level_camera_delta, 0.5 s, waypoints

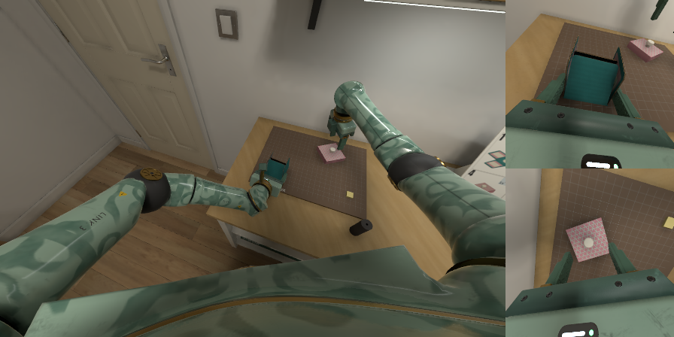R 344 506 487, 21 98 2, 12 -1 -99, 67. L 88 578 379, 41 43 81, 89 0 -45, 82. Base. Camera 1415, 0 83 56, 100 0 0

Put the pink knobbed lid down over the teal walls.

R508562504500493496501 L500500500500500500496 B500500500
